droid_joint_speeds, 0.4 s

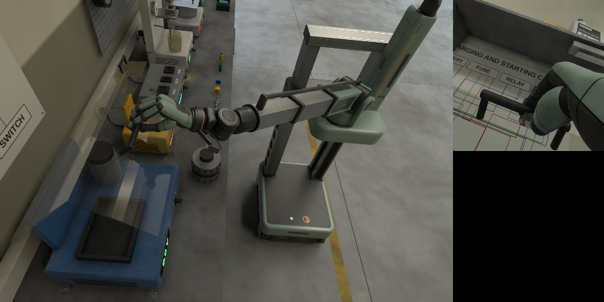R joints 50 106 187 183 -104 -23 102, 603 -780 1440, 32 -90 -28, 0 -30 95, 0, tips 16 41 123, 22 52 126, 5 44 122, -12 47 121. Torso joints 667. Camera 1063 -580 1922, -64 4 -77, -4 100 8

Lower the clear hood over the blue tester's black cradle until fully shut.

[-0.09, -0.29, -0.061, -0.060, -0.64, -0.21, 0.63, 1.00, 0.000, 0.000, 0.000, 0.000, 0.000, 0.000, 0.000, 0.000, 0.000, 0.000, 0.000, 0.000, 0.000]
